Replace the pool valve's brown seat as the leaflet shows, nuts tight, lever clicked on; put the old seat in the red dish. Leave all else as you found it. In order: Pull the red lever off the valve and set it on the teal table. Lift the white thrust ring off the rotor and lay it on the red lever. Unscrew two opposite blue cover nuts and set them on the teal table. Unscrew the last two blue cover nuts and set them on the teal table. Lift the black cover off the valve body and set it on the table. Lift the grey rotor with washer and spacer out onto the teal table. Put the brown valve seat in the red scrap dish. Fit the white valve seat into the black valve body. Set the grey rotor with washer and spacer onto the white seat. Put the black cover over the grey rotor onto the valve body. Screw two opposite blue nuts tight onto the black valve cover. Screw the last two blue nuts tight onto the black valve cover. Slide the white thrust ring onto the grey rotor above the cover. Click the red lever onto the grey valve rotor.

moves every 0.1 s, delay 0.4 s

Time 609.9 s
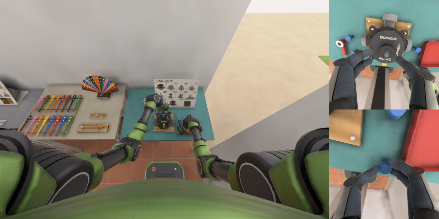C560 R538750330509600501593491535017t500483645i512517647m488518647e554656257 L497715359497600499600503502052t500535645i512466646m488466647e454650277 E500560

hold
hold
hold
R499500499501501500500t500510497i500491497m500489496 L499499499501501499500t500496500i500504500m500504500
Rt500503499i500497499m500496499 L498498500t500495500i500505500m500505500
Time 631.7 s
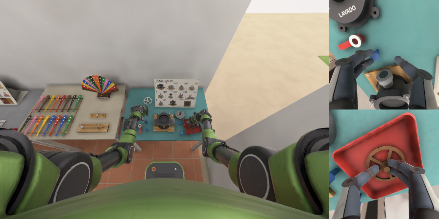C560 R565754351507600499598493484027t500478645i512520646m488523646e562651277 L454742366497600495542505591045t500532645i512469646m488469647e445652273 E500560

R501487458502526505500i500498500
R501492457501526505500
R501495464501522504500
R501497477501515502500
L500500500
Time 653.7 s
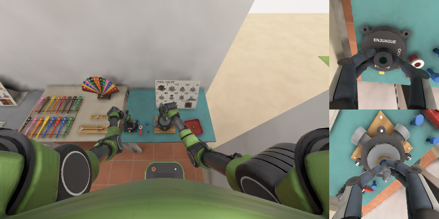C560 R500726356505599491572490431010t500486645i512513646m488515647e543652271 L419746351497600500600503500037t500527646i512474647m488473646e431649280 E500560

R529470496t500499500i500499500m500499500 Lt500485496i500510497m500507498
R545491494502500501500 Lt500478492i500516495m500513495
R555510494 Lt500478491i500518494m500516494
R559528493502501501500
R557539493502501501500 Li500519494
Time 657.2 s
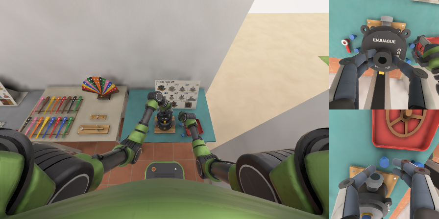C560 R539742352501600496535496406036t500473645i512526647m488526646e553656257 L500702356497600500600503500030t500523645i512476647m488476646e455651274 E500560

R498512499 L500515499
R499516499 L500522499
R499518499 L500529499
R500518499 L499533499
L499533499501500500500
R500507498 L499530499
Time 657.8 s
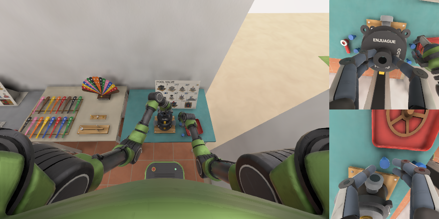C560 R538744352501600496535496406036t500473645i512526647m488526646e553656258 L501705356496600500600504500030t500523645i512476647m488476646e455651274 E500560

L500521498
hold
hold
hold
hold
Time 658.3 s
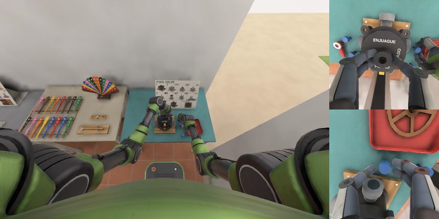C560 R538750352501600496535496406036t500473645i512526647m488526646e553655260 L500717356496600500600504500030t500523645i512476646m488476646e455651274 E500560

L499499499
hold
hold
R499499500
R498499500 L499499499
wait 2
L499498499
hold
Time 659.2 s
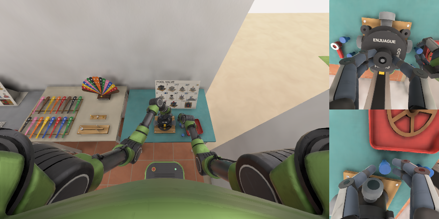C560 R538750352501600496535496406036t500473645i512526647m488526646e553655260 L500720355496600500600504500030t500523645i512476646m488476646e455651275 E500560

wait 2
L500500499
L500501499
L500505499
L500509499
L500513499
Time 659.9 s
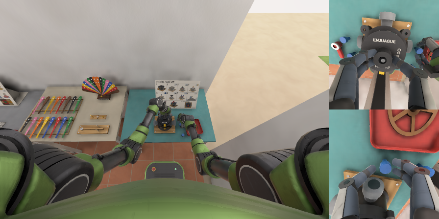C560 R538750352501600496535496406036t500473645i512526647m488526646e552655261 L500719355496600500600504500030t500523645i512476646m488476646e455651274 E500560

L500514498
L500510498
hold
hold
hold
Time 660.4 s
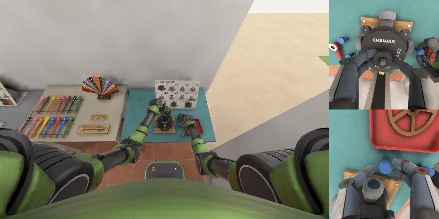C560 R538750352501600496535496406036t500473645i512526647m488526646e552655261 L500723356496600500600504500030t500523645i512476646m488476646e455651275 E500560

R500500499
hold
Lt500490497i500510497m500509497
Lt500501500i500501500m500501500
L500500499500499500500t500501500i500499500m500499500
Lt500502500i500497500m500497500
Lt500503500i500496500m500496500
Lt500506500i500494500m500494500
L499497499t500506500i500496500m500496500
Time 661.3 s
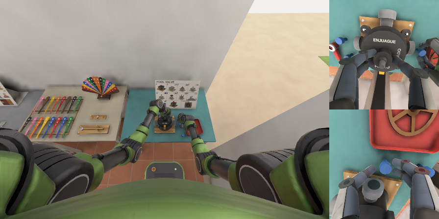C560 R538750352501600496535496406036t500473645i512526647m488526646e552655261 L500725355496600501600504500032t500525645i512475647m488476646e455651275 E500560

L499492499
L499486499
L500479499
L497473498
L492465496
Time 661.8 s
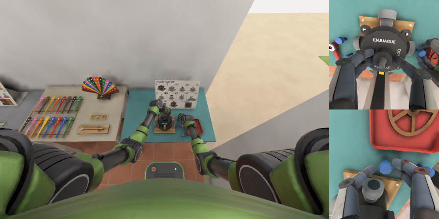C560 R538750352501600496535496406036t500473645i512526647m488526646e552655261 L500725355496600500600504501044t500531645i512469647m488470646e455651275 E500560

L479469490
L462480481
L449501474
L443520471
L444535472499501501500
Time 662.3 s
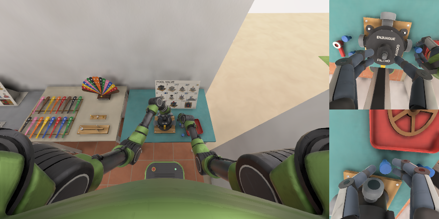C560 R538750352501600496535496406036t500473645i512526647m488526646e552655261 L499716355496600501600504501046t500532645i512469647m488469646e455652274 E500560

L447545473
L449551475
L451554476
L456551478
R500499499 L464545481
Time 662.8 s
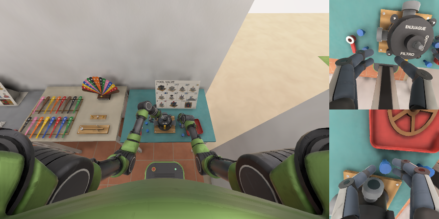C560 R538750352501600496535496406036t500473645i512526647m488526646e553655261 L480719346496600500600504501046t500532645i512469647m488469646e448655262 E500560

L475533486
hold
hold
hold
L500500499
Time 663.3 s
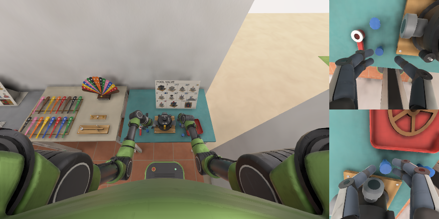C560 R538750352501600496535496406036t500473645i512526647m488526646e553655261 L463738338496600500600504500046t500532645i512469647m488469646e445656256 E500560

L500500499
hold
L500502499t500496500i500505500m500505500
L500505499
L500510499t500496500m500504500
L500514499t500495499i500504499m500504499
L500518499t500499500i500501500m500501500
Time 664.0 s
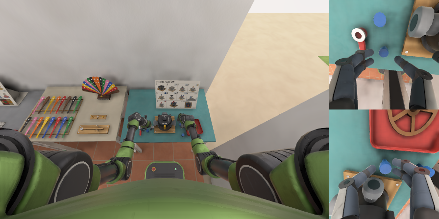C560 R538750352501600496535496406036t500473645i512526647m488526646e553655261 L461742337495600500600505500046t500532645i512469647m488469646e444656255 E500560

L500519500t500495499i500505499m500505499
L500517499t500501501i500499501m500499501
hold
hold
Li500499500
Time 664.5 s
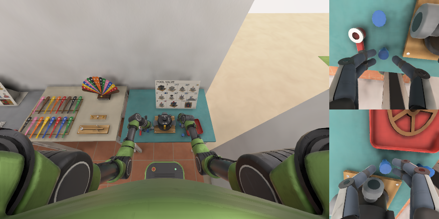C560 R538750352501600496535496406036t500473645i512526647m488526646e553655261 L461746337495600500600505501034t500526645i512475646m488475646e444656257 E500560

hold
hold
hold
hold
L501499500
hold
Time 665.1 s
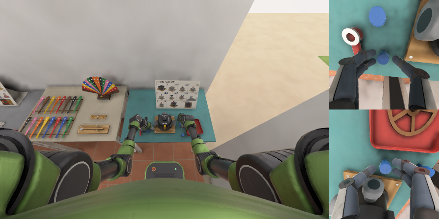C560 R538750352501600496535496406036t500473645i512526647m488526646e553655261 L461750337495600500600505500036t500527646i512474647m488474647e444656259 E500560

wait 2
Rt500504500i500495500m500496500 Lt500495500i500505500m500505500
Rt500505500i500494500 Li500506500m500506500
Rt500505500m500496500 L500500499t500495500
Rt500505500i500494500m500496500 Lt500495500i500506500m500506500
Rt500505500i500494500m500496500 Lt500495500i500506500m500506500
Rt500505500i500494500m500496500 Lt500495500i500506500m500506500
Rt500500501i500499499m500496500 Lt500499500i500501500m500501500
Rt500499500m500496500 Lt500491496i500506497m500507497
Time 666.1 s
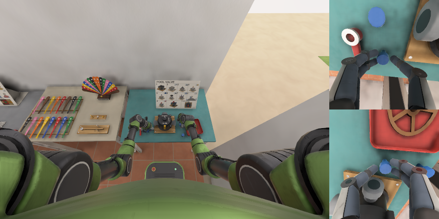C560 R538750352501600496535496406027t500478645i512521647m488522646e553655261 L461750337495600500600505500025t500522646i512479647m488480647e444656259 E500560

Rt500505498i500495498m500498499 Lt500483493i500512495m500513495
Rt500514495i500489497m500494498 Lt500478490i500517493m500517493
Rt500518493i500487496m500491496 Lt500480491m500517493
Rt500516494i500487496m500490496 Li500517493
Rt500514494 Lm500518493
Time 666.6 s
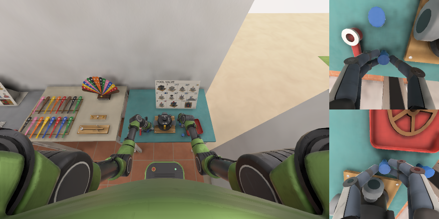C560 R538750352501600496535496406021t500479646i512518646m488518647e553655261 L461750337495600500600505500018t500519645i512483647m488483647e444656259 E500560

hold
hold
Ri500486495m500489496
hold
hold
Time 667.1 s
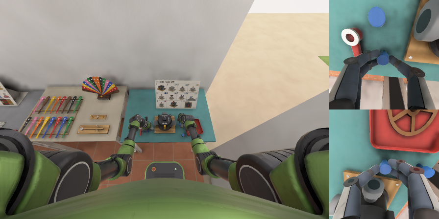C560 R538750352501600496535496406017t500483645i512517647m488518646e553655261 L461750337495600500600505500017t500517644i512483647m488483647e444656259 E500560

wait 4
R500498499
R500493499
R500488499500498499500
R500485499500487499500
R499484500500474500500
R496479501500460500500
R492470505500452500500
R483457511500451500500
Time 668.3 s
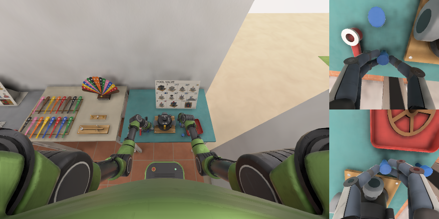C560 R538748352502600496536496407017t500483645i512517647m488518646e553655260 L461750337495600500600505500017t500517644i512483647m488483647e444656259 E500560

R474448516500451501500i500485495m500488496 L500498499
R469450520500449501500t500516494i500484494m500486495 L500493499
R466459520500445501500t500518492i500482493m500485494 L501486499501499500500
R465468521500441500500t500519492m500484494 L507474501501494500500
R464473521500438500500i500482493 L515463503500487500500
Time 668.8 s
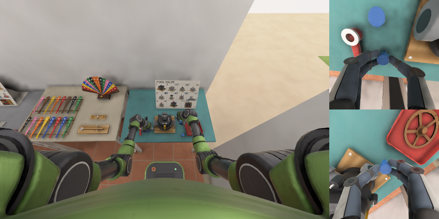C560 R535738354504600497578495437017t500483645i512517647m488518646e553655262 L461750337495600500600505500017t500517644i512483647m488483647e444656259 E500560

R462478523500437500500 L528452506500476500500
R462483523500437501500 L539444508500467500500
R470492518500438501500 L548441510500459499500
R481500510499439501500 L552443511501454499500
R491505503499447500500 L551460511501452499500
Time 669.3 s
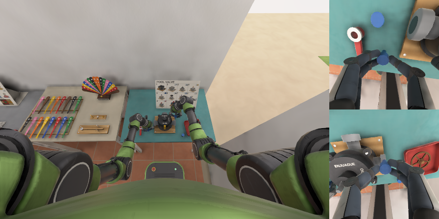C560 R522724362505600501600495508017t500483645i512516647m488517646e550651277 L463743337495600500600505508017t500517644i512483647m488483647e445656255 E500560

R496506500499458500500 L546479509501453499500
R499504499500473500500 L533495506501463498500
Rt500516493i500484494m500486495 L519502503501476498500
Rt500513495i500487495m500489496 L508503501501487499500t500482493i500518493m500518492
hold
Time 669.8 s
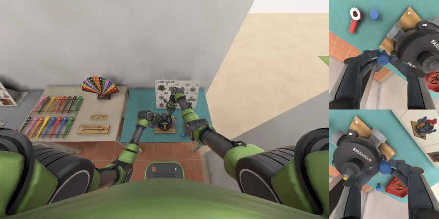C560 R513722368503600504564495577017t500483645i512516647m488517646e542639298 L481723341495600497580506559017t500517644i512483647m488483647e446657249 E500560

hold
hold
hold
hold
hold
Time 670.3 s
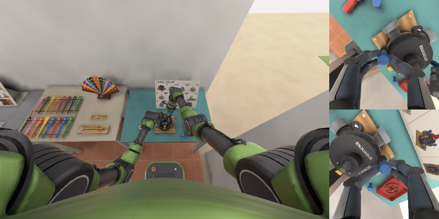C560 R513723368502600504550495587017t500483645i512517647m488517646e540635303 L487723343497600497561504579017t500517645i512484646m488484646e447657250 E500560

hold
R501499498
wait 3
R499500498 L501501498
L501502498499501499500
R499502497499499500500 L501503498
R499503498 L500504498
R500505498 L500505499500500500500
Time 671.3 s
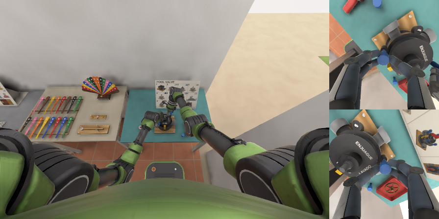C560 R513723368502600504550495587017t500483645i512517647m488517646e540635303 L487723343497600497561504579017t500517645i512484646m488484646e447657250 E500560

R500505499500503500500 L500506499500503500500
R500504499501521500500 L501504499500520500500
R500502500501540500500 L501502498500540500500
R499501500501559500500 L501500497500558500500
R500501500500570501500t500516494i500485495m500487495 L501500497500569500500
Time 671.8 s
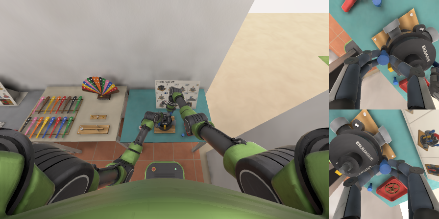C560 R512725368502600503549496587017t500483645i512517647m488517646e540634304 L487725343498600496561504579017t500517645i512484646m488484646e447656251 E500560

R500500500500576501500t500518493i500483494m500485494 L501501497500575499500
R500500500500578501500t500519492i500482493m500484494 L500500498500578499500
R500500500500579501500i500483493 L500500498499579499500
R501500500500579501500 L499500498499579499500
R501500499501577501500 L499500498499577500500
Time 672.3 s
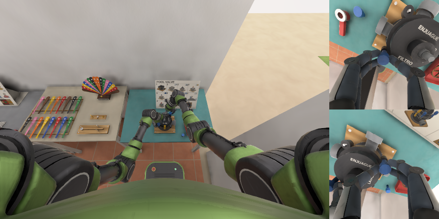C560 R512726369505600502590495544017t500483645i512516647m488517646e543640297 L487726343495600498595506531017t500518645i512484646m488484646e448656255 E500560

R501501499501574501500 L499500499499574500500
R500499499502562501500 L499499499499562500500
R500497499502542501500 L499496499499541500500
R500495498 L500495499
L500495500500509501500
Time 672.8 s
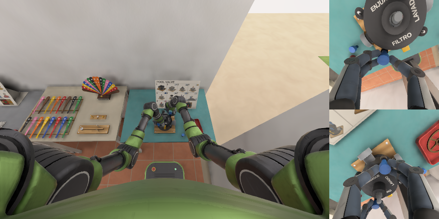C560 R513726369505600496584494446017t500482645i512516646m488517646e546649281 L487726342497600504575505434016t500518645i512484646m488484646e451653269 E500560

L500495499500503501500
hold
hold
hold
R499496499500498500500t500511496i500491497m500492497 L500496499501498500500t500489496i500510496m500510496
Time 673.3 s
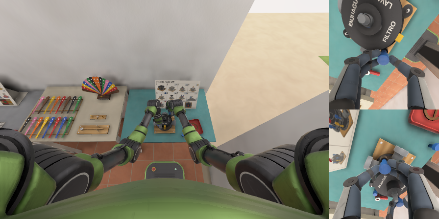C560 R513725368502600496551496414017t500482645i512516647m488517646e545651273 L487726341499600503538504408017t500518645i512484646m488484646e454651274 E500560

R499496499500493500500t500501500i500499500m500499500 L500495499501493500500t500499500i500501500m500501500
R499496498500478500500t500499500i500501500m500501500 L501495500501475500500t500501500i500499500m500499500
R499496498500461500500t500498500i500502500m500503500 L501496500500456500500t500502500i500497500m500497500
R499497498500447500500t500497499i500503499m500504499 L501498500500440500500t500503499i500496499m500497499
R499499499500440500500 L500500499500432500500i500496500m500497500
R499500500500437501500m500502500 L500500499500429500500t500502500m500498500
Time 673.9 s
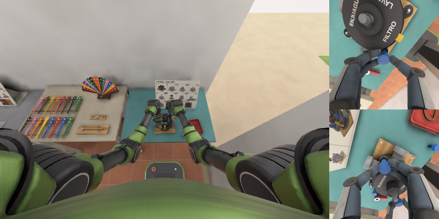C560 R513725368503600496554495416019t500481645i512517647m488517646e545651273 L487725341498600504541504409019t500519646i512483647m488483647e454651274 E500560

R498499500501440501500t500499500 L499500499500431499500i500497500m500498500
R492498499501455502500i500503500 L494499498500449499500i500498500m500498500
R487498498m500501501 L487499497
R489499492 L485499491
R495499486500496500500 L489500486
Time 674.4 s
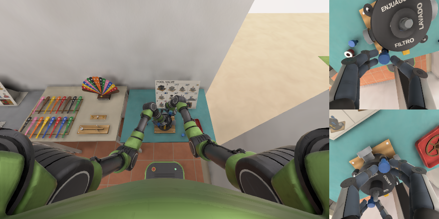C560 R513725368505600498595494470026t500478645i512520646m488521646e546649281 L487725343495600501594505466026t500523645i512479647m488479647e451654267 E500560

R504500485 L498501484500499500500
R512500487i500494499 L508501487t500493498
R519499492i500492499 L516500492t500492498
R521499499i500493499 L520499499
R516499508i500498500 L519499508t500499500
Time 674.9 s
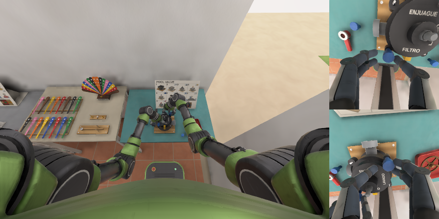C560 R509724366504600501600496501032t500477645i512528647m488523647e544647285 L483724340496600500600504500034t500529647i512478647m488478647e447656258 E500560

R509500515i500501500 L513500515t500502501
R504500520 L507500520
R503500524t500502500 L501500522i500508499
R498500521t500506500 L493500519i500510498
R491501514t500508499 L487500515i500508498
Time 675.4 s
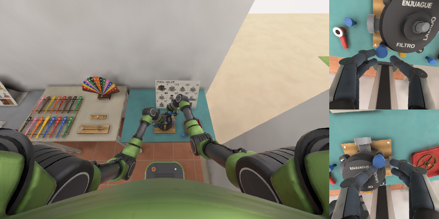C560 R516724366504600500600496501029t500475645i512521646m488523647e548649283 L490725340495600499600505501029t500522645i512473647m488478647e449656258 E500560

R484500506t500509499 L482499506i500502500m500506499
R479499498t500505499 L479499498i500499501m500505499
R481498489t500500499 L484499488i500498501m500502500
R486498482t500498500 L491499482
R493499477 L496500477i500499500m500499500
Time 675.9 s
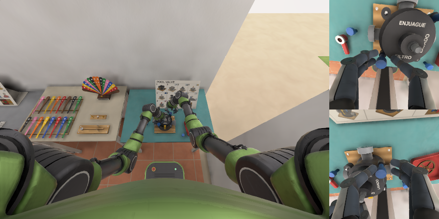C560 R515725372504600500600496501029t500476646i512522647m488523647e546644290 L488725346496600499600504501029t500523646i512480646m488475647e450655264 E500560

R499499476m500492498 L498500474t500496499
R507499479m500490497 L503501478t500493498
R514500483m500491497 L510501485t500490498
R519500491i500493499m500498500 L517500493t500491498
R521500500i500494499m500501501 L520500500
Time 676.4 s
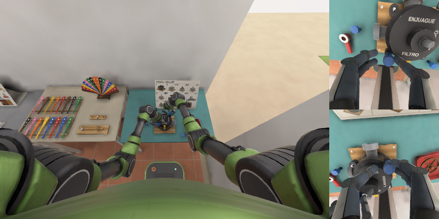C560 R509724368504600501600496501033t500477645i512524647m488529648e544646287 L483724342496600500600504501035t500530647i512478647m488478647e447655259 E500560

R516500509i500498500 L518500509t500501500
R509500515m500502500 L513500515
R504500520i500501500m500501500 L507499520i500503499
R503499524 L501499522i500507499
R498500521t500506499 L493500519i500509498
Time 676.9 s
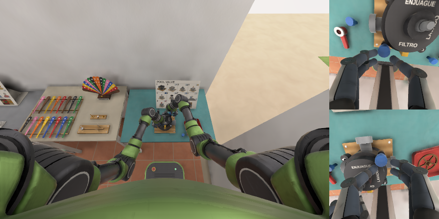C560 R515724365504600501600496501027t500477645i512522647m488521646e547649282 L489725339496600500600504500027t500521645i512477647m488477647e448656257 E500560

R491501514t500508499 L487500514i500508498
R483500506t500509498 L482499506i500502499m500506499
R479499497t500505499 L479499498i500499500m500505499
R481497489t500501500 L484498489m500502500
R487498482t500498500 L491499482
